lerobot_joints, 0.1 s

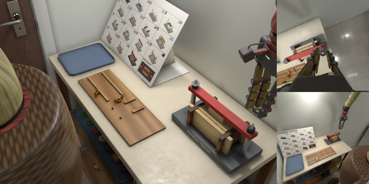R joints 14 28 31 80 0 40 -4, 639 -150 223, 0 0 -100, -18 -98 0, 24. Torso joints 404. Camera 140 -510 732, 32 69 -66, 91 -42 0
{"j1.pos": 14.0, "j2.pos": 28.5, "j3.pos": 30.7, "j4.pos": 80.3, "j5.pos": 0.2, "j6.pos": 40.3, "j7.pos": -3.7, "grip.pos": 18, "t1.pos": 404.2}

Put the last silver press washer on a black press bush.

{"j1.pos": 14.0, "j2.pos": 29.5, "j3.pos": 31.0, "j4.pos": 79.7, "j5.pos": 0.2, "j6.pos": 39.5, "j7.pos": -3.8, "grip.pos": 15, "t1.pos": 404.2}
